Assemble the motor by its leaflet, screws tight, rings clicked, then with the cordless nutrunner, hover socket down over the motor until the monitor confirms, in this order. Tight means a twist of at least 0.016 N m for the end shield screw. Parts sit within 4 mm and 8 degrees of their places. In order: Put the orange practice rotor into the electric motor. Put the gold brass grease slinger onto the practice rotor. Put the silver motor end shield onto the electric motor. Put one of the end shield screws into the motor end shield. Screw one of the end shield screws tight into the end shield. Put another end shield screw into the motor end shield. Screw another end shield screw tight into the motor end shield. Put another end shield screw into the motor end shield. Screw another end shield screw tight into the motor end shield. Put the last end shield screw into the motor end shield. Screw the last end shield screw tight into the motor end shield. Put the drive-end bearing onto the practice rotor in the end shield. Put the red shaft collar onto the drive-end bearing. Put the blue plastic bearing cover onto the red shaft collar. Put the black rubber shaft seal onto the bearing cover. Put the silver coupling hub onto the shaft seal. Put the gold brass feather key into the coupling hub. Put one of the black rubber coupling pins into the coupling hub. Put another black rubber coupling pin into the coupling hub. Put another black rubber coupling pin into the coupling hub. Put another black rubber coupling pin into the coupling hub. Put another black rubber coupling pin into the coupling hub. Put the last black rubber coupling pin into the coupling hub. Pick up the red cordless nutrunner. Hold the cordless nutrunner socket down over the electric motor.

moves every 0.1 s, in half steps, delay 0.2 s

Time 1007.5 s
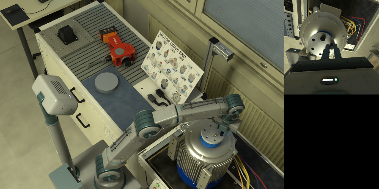C553 R598841450500600500586500449014e514796434

R500504500500460500500
R500504500500458500500
R500502500500468500500
R500500500500484500500
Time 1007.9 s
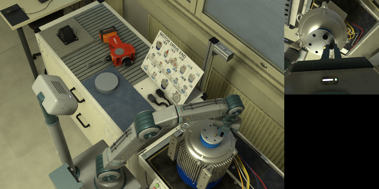C553 R598842450500600500597500476014e513796433

hold
hold
R500500500500500500510
hold
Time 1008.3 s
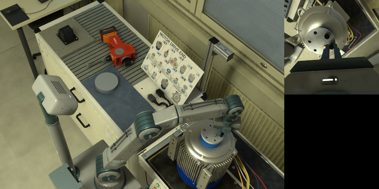C553 R598843450500600500599500487014e513796433

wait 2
R500498500
R500484500
R499468504
R497462530
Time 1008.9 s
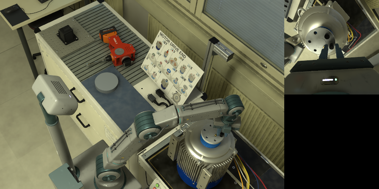C553 R598843450500600500599500487024e513796433

R493468560500502500500
R488482590
R482494604500504500500
R475508610500504500500
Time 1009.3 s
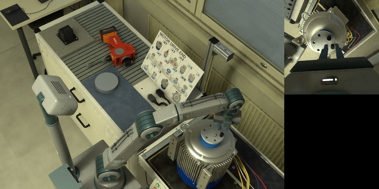C553 R598836456500600500599500487024e515797435

R469518610500504500500
R461528605502506499500
R456534599502508499500
R448540592502508499500
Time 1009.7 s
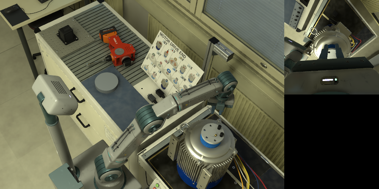C553 R593837478500600499599500484024e515799443

R442546588500508500500
R436552581500510500500
R430556572500512500500
R425560561502512499500
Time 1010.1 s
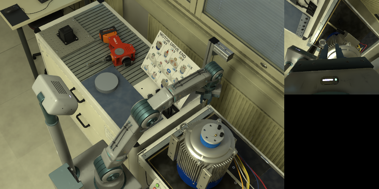C553 R583845497500600500598500478024e510797449

R424566551502512499500
R426574540500514500500
R428582533501514502500
R432588526501516502500
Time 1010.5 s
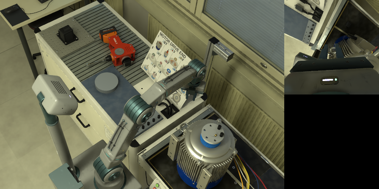C553 R568858511501600500595499470024e503795451

R435590519500518500500
R436592515500520500500
R435592513502520499500
R434592509502520499500
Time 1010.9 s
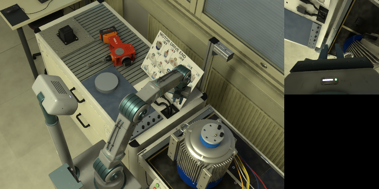C553 R553876516500600499591500459024e499794453

R433592505500522500500e499504513
R430590502500522500500
R430590500501522502503
R427588498501520502500
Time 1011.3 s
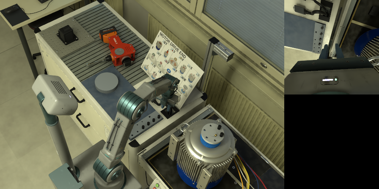C553 R540896518501600500584499445024e497794455

R429588496500520500500
R428588492500520500500
R429582490502520499500
R444564492502516499500
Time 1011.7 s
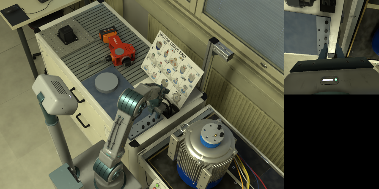C553 R525914518500600499574500433027e496796461

R461542494500510500500
R478524495500506500500
R489510499
hold
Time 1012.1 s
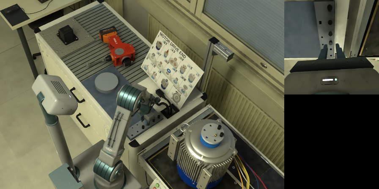C553 R513928516500600500566500425027e495799468

R500500500
hold
hold
hold
R500516500
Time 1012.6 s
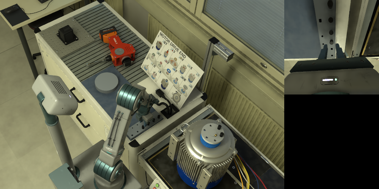C553 R512930516501600500565500424027e494799469

R500530500
R500540500
R499538498
R499530498
